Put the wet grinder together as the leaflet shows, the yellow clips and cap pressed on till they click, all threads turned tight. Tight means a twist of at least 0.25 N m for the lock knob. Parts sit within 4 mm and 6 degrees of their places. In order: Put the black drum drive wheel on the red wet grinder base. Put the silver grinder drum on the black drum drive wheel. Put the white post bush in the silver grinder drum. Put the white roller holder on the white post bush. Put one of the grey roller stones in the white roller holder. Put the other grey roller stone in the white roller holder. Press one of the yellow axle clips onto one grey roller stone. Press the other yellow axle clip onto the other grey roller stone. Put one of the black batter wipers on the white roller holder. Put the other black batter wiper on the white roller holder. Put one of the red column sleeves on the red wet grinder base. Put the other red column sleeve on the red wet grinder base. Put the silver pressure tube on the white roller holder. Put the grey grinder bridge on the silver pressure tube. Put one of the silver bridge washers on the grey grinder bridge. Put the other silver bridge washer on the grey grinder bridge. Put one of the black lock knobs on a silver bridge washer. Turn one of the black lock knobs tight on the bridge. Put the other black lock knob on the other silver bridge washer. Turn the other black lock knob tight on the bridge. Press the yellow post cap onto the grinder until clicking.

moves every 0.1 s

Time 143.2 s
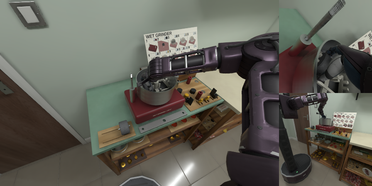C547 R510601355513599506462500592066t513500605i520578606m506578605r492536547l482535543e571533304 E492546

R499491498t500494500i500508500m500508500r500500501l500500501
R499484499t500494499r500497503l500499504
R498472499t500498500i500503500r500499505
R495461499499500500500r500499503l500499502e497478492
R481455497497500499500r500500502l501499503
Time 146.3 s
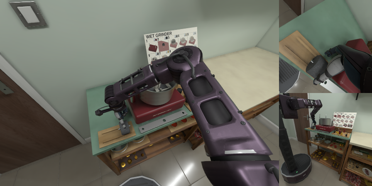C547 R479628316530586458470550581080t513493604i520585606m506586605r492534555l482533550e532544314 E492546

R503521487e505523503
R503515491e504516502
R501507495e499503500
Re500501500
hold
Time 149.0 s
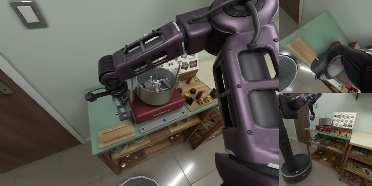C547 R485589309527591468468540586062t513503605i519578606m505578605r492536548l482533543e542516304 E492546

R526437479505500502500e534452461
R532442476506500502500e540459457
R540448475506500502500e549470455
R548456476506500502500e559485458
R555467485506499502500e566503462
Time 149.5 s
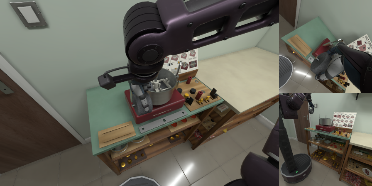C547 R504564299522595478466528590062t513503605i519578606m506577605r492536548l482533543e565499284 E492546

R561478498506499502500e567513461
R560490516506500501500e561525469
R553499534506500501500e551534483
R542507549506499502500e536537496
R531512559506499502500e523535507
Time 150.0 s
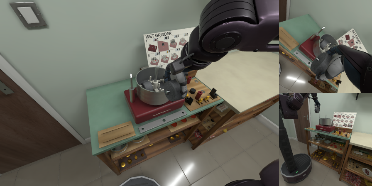C547 R530562313518598489464517592062t513503605i519578606m506577605r492536548l482533543e592511272 E492546

R523515563507500501500
R516517564507500501500
R510519565507499502500
R505522566507499502500
R499524562507499502500
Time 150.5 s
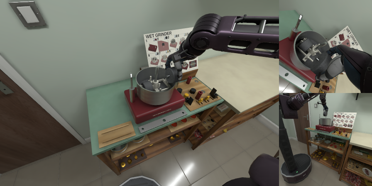C547 R536572345515599499463507592062t513503605i519578606m506577605r492536548l482533543e593522282 E492546

R494525555506500501500
R491525545505500501500
R491525532505500501500
R492523519504499501500
R495518508
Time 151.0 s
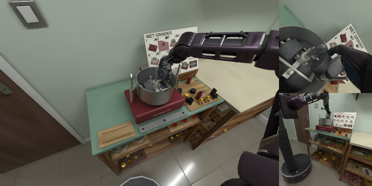C547 R533585363513599505462501592062t513503605i519578606m506577605r492536548l482533543e585528293 E492546

R497511502
hold
R499500499
hold
hold
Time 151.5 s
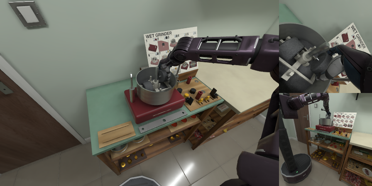C547 R533587364513599505462500592062t513503605i519578606m506577605r492536548l482533543e584530295 E492546

R499500499501501499500t499530496i500486500m500482497r500501499l500501500
R499503499
R499504498501500499500
R499504498
R499505498t502530496l500501500
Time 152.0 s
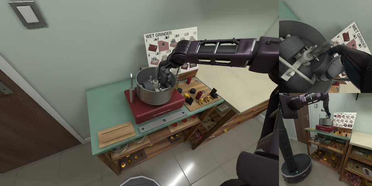C547 R533590364514599506462499593062t511502605i520577606m506577605r492537547l482534543e584531295 E492546

R499507498e502508502
R499511499e503513503
R499515499e502514504
R499517499
R499516498t503530497
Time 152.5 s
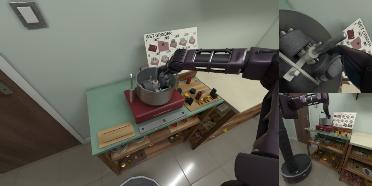C547 R533598364514599506462500593062t512502605i520577606m506577605r492537547l481535543e585537297 E492546

R499512498
R499508498
hold
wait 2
R499499499t501516500i499493500m499491499
R499498499t500501500i500500501m500499500
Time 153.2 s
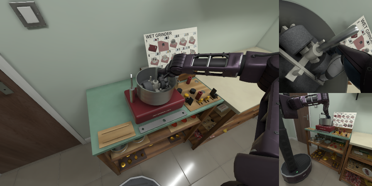C547 R533601364514599507462499593062t513502605i520577606m506577605r492537547l481535543e585539297 E492546

Rt500498500i500502500m500502500
R499496499t500496500i500504500m500504500
R499490498t500494500i500506500m500508500r500500501l500500501
R499483498t500494500r500498505l501498504
R499471498m499504500r500499503l500499503
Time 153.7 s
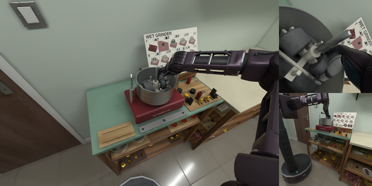C547 R533598364514599507462499593078t513494605i521584606m506585605r492536549l482535544e585537297 E492546

R499462499r500498505l501498504
R499459499i499500500r500499504l500499503e499480493
R499463499l501499502
R499472499t499500500l500500501
R499481499r500500501l500500501
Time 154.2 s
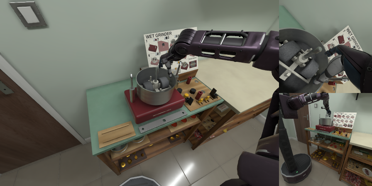C547 R533580364514599507462499593079t513493604i520584606m505586605r492534554l482533549e585530294 E492546

R499491499
R499496499
hold
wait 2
Ri500501499m500499500
Rt500499500i498502499m499488499
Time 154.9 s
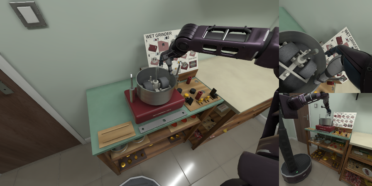C547 R533578364514599507462499593079t512493604i520584606m505586605r492534555l482533550e585529294 E492546

Rt500498499i496504498m499467488
Rt500497499i494506498m500456469
Rt500497499m501467460
hold
hold
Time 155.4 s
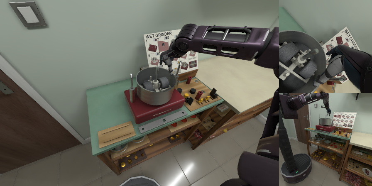C547 R533578364514599506462499593060t512490603i513587604m505538566r492534555l482533550e585529294 E492546

hold
hold
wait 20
R500493498500502500500t500512501i499493501
R504487497500504500500t500517501i499488501
R516485492500508500500t500515501i500488501
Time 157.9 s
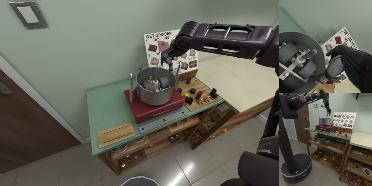C547 R534575363514599506464499593047t512499604i512580606m505537563r492534555l482533550e585528293 E492546

R530488487501513501500t500512500i500493499
R544499485501518502500t500513500i500493499
R554509486501523502500t500512500i500491500e529511474
R558518488501527502500i500489500e526515476
R558522491501529503500t500502500i500495500e523516478
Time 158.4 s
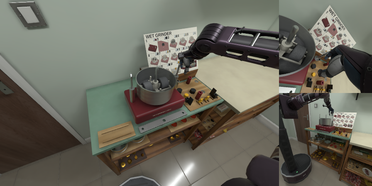C547 R556576357512599503497497600021t512517605i512565606m505537563r492534555l482533550e597531283 E492546

R557526494501530503500t500502500i500494500e518519484
R555527497501531503500t501506499i501492499m500500499
R553528500501531502500t500501500i500497500
R553530503501531502500
R552532506501531502500
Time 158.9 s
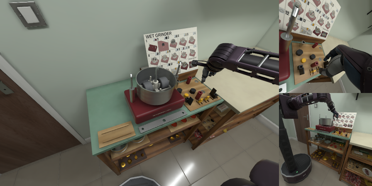C547 R584591356507600499549497587015t513520604i513559605m505537562r492534555l482533550e604540277 E492546

R551534508501531503500m500500501e497510508
R548538511502530503500
R544541513502528502500
R536542514501524501500
R526541514501520501500e483524525
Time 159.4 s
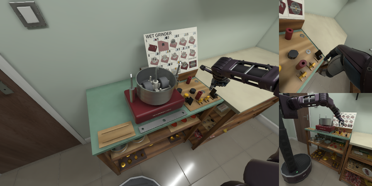C547 R608610362502600499585499553017t512519605i513560606m505537563r492534555l482533550e599547285 E492546

R515538511501515501500e485527520
R508533506501511501500e487522516
R502524503501507500500
R499516501501504500500
hold
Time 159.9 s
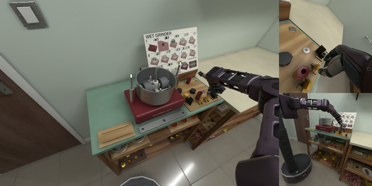C547 R613625365500600499593500537017t512519605i513560606m505537563r492534555l482533550e593556292 E492546

R498502499
hold
R499499499
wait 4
R499498500
hold
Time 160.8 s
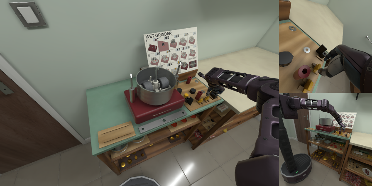C547 R613626365500600500593500536017t512519605i513560606m505537563r492534555l482533550e593556293 E492546

hold
hold
R499504498501499500500
R499509498501498500500
R499515498
R499517499500499500500
